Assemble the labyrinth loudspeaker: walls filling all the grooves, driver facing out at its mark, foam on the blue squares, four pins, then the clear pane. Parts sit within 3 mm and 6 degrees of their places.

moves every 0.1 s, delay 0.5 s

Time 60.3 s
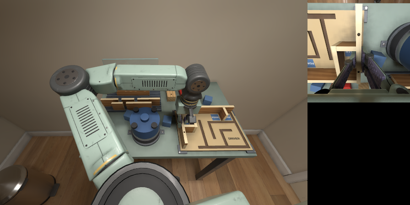C548 R534619326500600500400500498012e443559318 E486549

R500501500500500501510
R500501500500500501505
hold
hold
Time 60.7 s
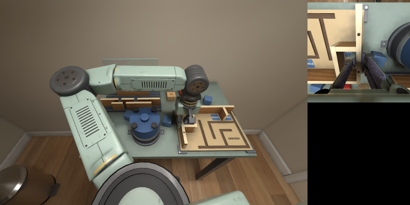C548 R533620326501600500400501498012e443560318 E486549

R500497500
R500491500
R499479500500498500500
R498467501500495500500
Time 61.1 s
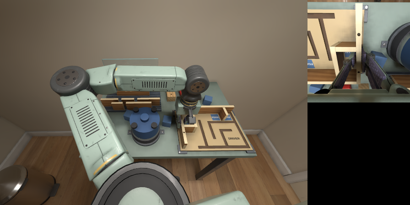C548 R533620326500600500400500498017e443560318 E486549

R493460503500490500500
R484459506500485500500
R475462509500481500500
R468466511500479500500
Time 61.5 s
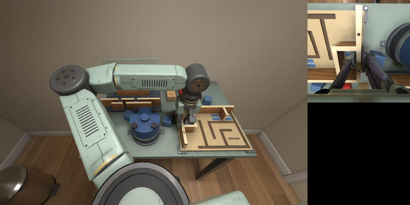C548 R533616326500600500400500497017e443558317 E486549

R465473513499480500500
R461477515499480500500
R458480516500480500500
R458484515500480501500
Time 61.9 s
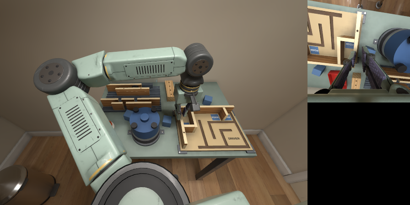C548 R526598329500600500403500474017e439550311 E486549

R457488515500480501500
R456491516500479501500
R454495517500479501500
R455498517500480501500
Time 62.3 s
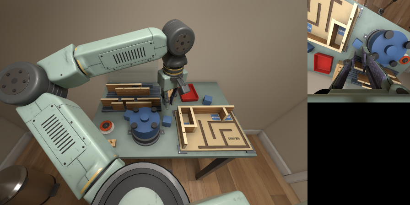C548 R512589334501600500413501451017e430547299 E486549

R455502517500480500500e488500476
R456506516500480500500
R456510516501480501500
R457514515501480501500
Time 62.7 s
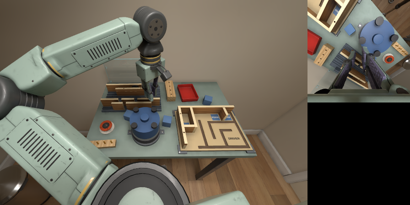C548 R491585341501600500433500425017e423547288 E486549

R459518515500480501500
R460522515500480500500
R465527513500480500500
R469531511500480501500
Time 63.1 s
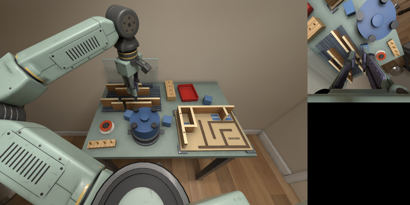C548 R475587346501600500454500411017e418548279 E486549

R476532508500482501500
R486531505501486501500
R493525503501490501500
R498517501501495500500
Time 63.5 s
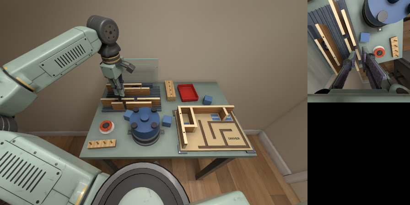C548 R459596352501600500481500402017e415552275 E486549

R499510500500498500500
R500505500
hold
hold
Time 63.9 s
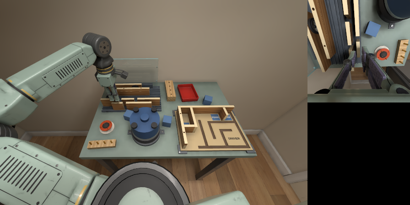C548 R452608354500600500501500400017e414556273 E486549

hold
hold
hold
hold
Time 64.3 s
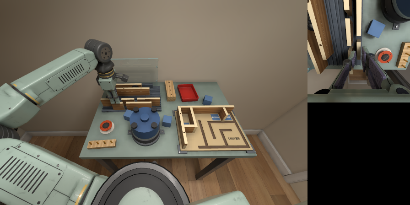C548 R452611354500600500503500400017e413558273 E486549

R500505499
R500510499
R500517500
R500520500
R500517500
R500510500
R500505500
hold
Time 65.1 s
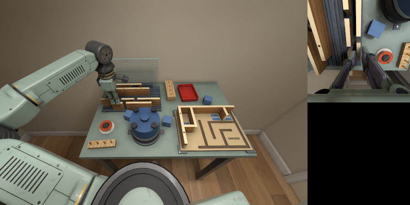C548 R452615354500600500503500400017e413559273 E486549

hold
R500500500500500500483
hold
hold
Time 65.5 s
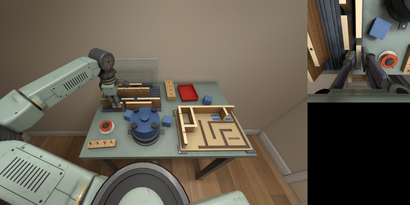C548 R452620354500600500503500400017e412562273 E486549

hold
hold
hold
hold
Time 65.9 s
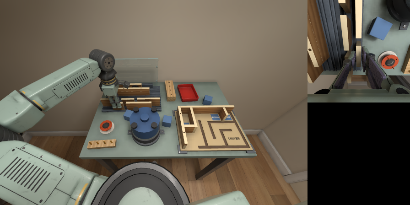C548 R452620354500600500503500400013e412562273 E486549

hold
R500493500
R500485500
R500472500
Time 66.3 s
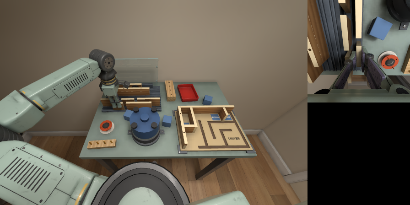C548 R452620354500600500503500400011e412562273 E486549

R502461500
R509455498
R518456496
R532464492
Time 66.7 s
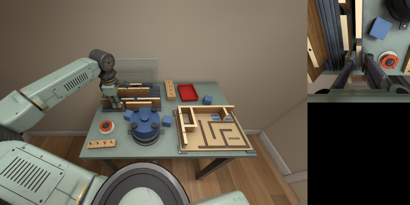C548 R452617354500600500503500400011e413561273 E486549

R544472490
R551482488
R555488487
R557494487
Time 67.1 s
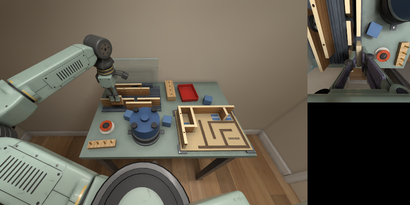C548 R454603354500600500503500400011e415552274 E486549

R556497487
R555499487
R557499486e518502533
R556499487e521504536
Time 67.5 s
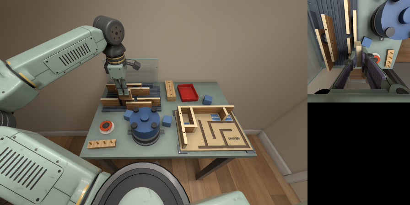C548 R472592350500600500503500400011e420545280 E486549

R556500488e525500535
R556500487e530503538
R556500486e533502537
R557501487e537499536
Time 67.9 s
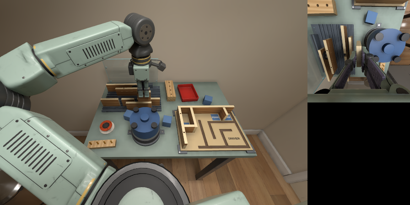C548 R495591345499600500503500400011e427541291 E486549

R556502488e540504536
R556504487500501499500e542506534
R555505487e546500528
R555504488e548496524
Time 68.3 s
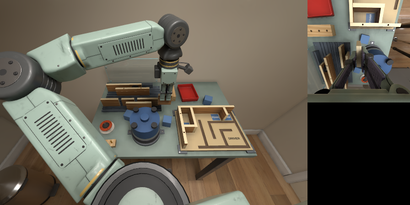C548 R519590340500600500503500400011e439541306 E486549

R555506487e551508526
R556508488e553511524
R555511487e554507518
R554513488
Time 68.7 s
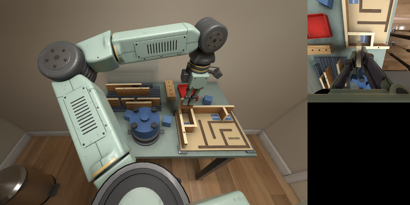C548 R542592334500600500502500400011e456542320 E486549

R551517488
R545524490
R535530492
R519532496
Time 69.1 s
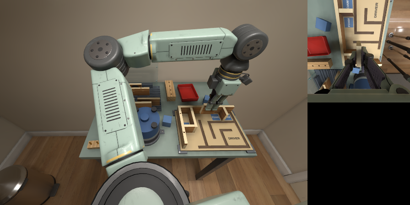C548 R565594330500600499502499400011e478544330 E486549

R508532499
R501524501
R499516501
R499507500
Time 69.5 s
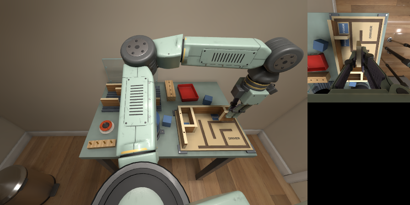C548 R586604325500600500502500400011e496546333 E486549

hold
hold
hold
hold
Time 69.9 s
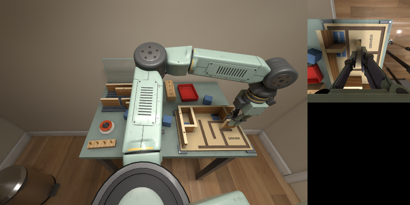C548 R588614325500600500502500400011e498551335 E486549

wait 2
R500505499
R500510498499500501500
R501510498
R500505499
R500501499
R500501499
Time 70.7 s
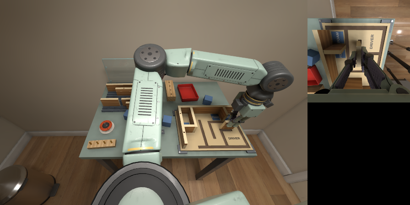C548 R588615325500600500502500400011e498551335 E486549

R500501498
hold
R500501499
R500502500
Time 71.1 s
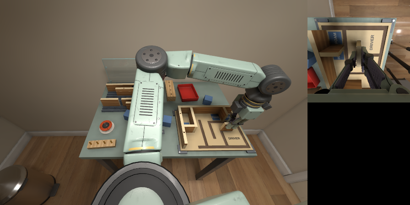C548 R588618324500600499502499400011e499553335 E486549

R500503500
R500503501
hold
hold
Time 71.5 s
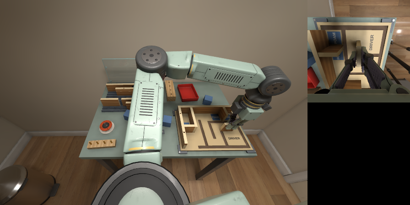C548 R588618324500600499502499400011e499553335 E486549

R500501500500500500510
R500501500500500500505
hold
hold
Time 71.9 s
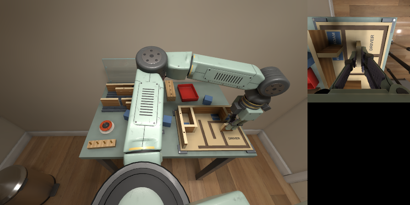C548 R588619324500600499502499400011e499553335 E486549

R500497500
R500491500
R499481501
R498470501
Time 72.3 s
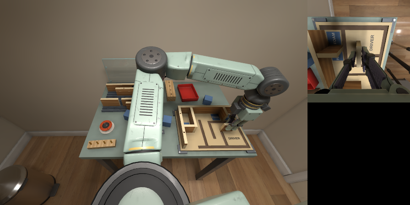C548 R588619324500600499502499400016e499553335 E486549

R490465504
R476465508
R462471512500500500500
R453478516
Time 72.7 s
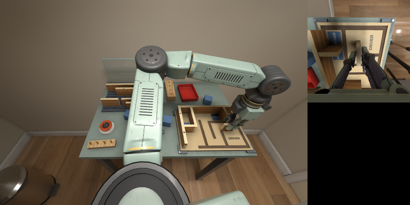C548 R588616324500600499502499400016e499552335 E486549

R449484517
R446488518
R446491518
R444493519e449509485
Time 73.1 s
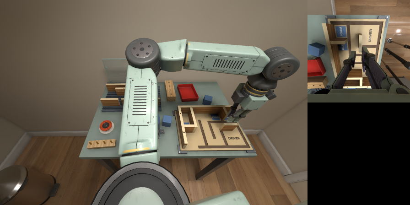C548 R577601327500600499502499400016e489545332 E486549

R445495517
R445497518
R446499518
R446500518
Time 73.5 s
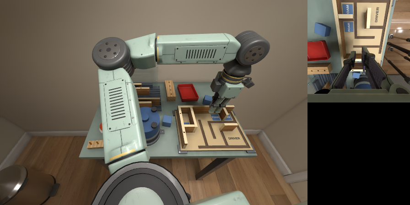C548 R555596334500600499502499400016e468545327 E486549

R445501518
R445502518e463502469
R444503518501499500500e467495465
R445502518e471499468
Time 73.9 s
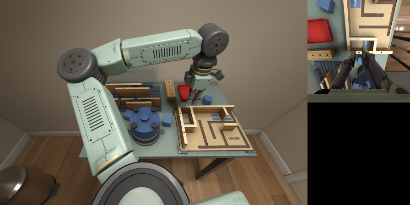C548 R532595341500600499502499400016e449550319 E486549

R444502518e474505471
R446503518500500501500e478507475
R445505518e482496472
R445507518e484496473
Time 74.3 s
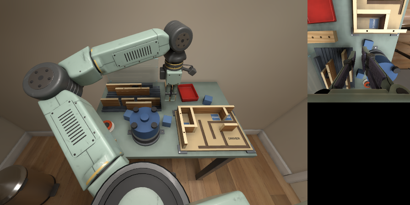C548 R513596347501600499503499400016e434551306 E486549

R446510518e486503478
R450515517
R459520514
R471525509
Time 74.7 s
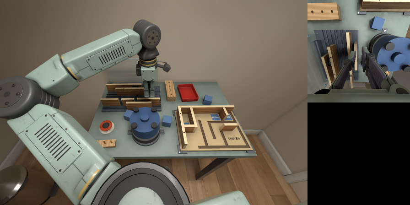C548 R490597354500600499503499400016e424553294 E486549

R485523505
R494518502
R499510500
R500505500
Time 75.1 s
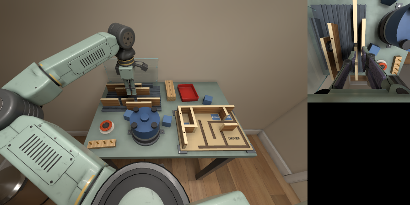C548 R469603361500600499503499400016e419556287 E486549

hold
hold
hold
hold
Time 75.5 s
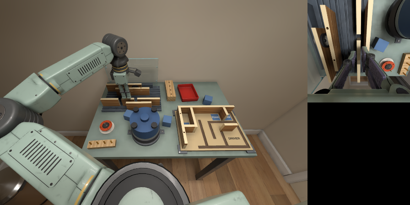C548 R465610362500600500503500400016e418560286 E486549

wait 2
R501504500
R501510500
R500517500
R500521500
R500517500
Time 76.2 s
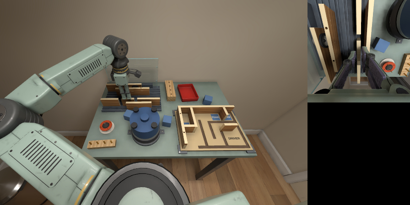C548 R465611362500600500503500400016e418560286 E486549

R500511500
hold
hold
R500500500
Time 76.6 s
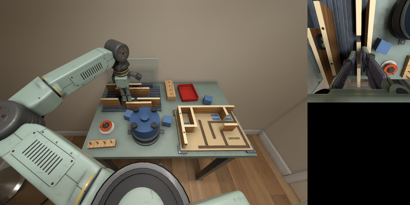C548 R465617362500600500503500400016e417563286 E486549

R500500500501500500484
hold
hold
hold
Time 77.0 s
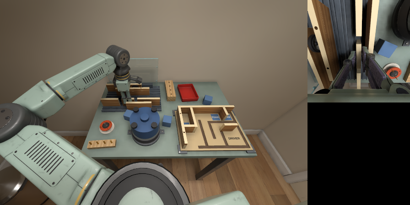C548 R465619362500600500503500400016e417565286 E486549

hold
hold
hold
hold
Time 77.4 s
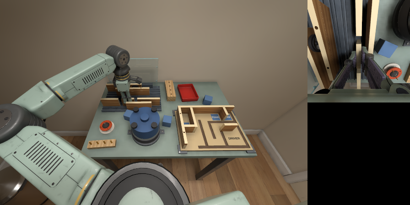C548 R465619362500600501503501400012e417565286 E486549

R500494500
R500486500
R500472500500499500500
R501461499499498500500
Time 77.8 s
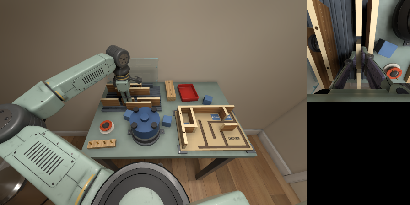C548 R465619362500600501503501400011e417565286 E486549

R508456497499493500500
R516456494500487500500
R529464488500484500500
R540471483500483500500
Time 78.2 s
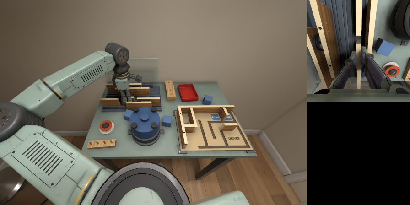C548 R465614362500600501503501400011e417562285 E486549

R549480479500482500500
R550487479500482500500
R553493478499482499500
R553495477499482499500
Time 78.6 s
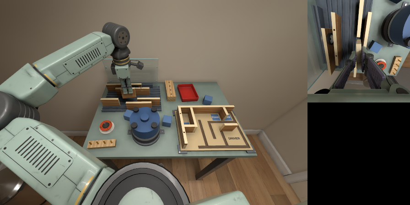C548 R471597359500600501518501402011e420552286 E486549

R554497477500482499500e518494522
R554498477500481499500e520499527
R553499478500481499500e523504531
R552498478499482500500e527497529
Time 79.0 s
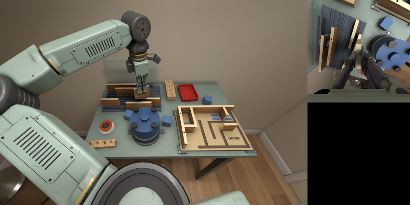C548 R492590351499600500542501409011e426542291 E486549

R553498477500482500500e531501532
R552498477500482500500e534503533
R552499477500482499500e537504532
R553499477500481499500e542502531
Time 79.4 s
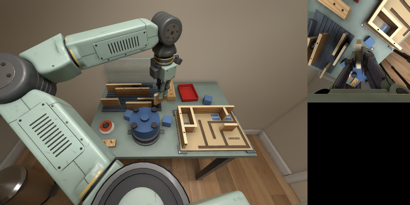C548 R514589342500600500565501424011e434540301 E486549

R552500478500481499500e544500527
R553502477500482499500e548501525
R552503477500482499500e550502522
R552505477500482499500e553506521
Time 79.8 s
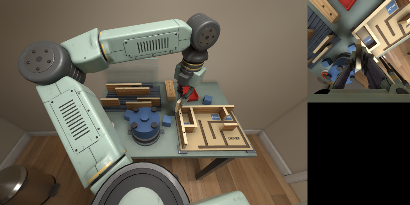C548 R536589333499600500582501442011e449540314 E486549

R551507478500482500500e553505517
R549511478500482500500e551499510
R545517480500483499500e546506509
R536523484500485499500e538517510
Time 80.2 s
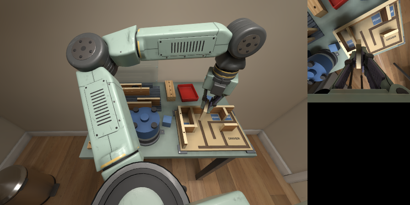C548 R557589324499600500594501465011e468540325 E486549

R523532490500488499500e524520509
R510536496500492499500e510517506
R502536499500496499500
R500533500
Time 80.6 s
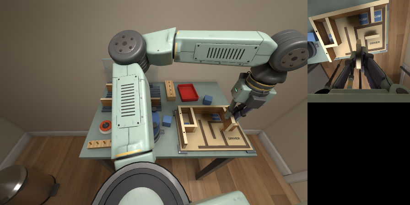C548 R578594315499600500599501489011e489541331 E486549

R500524501
R500514500
R500506500
R500503500
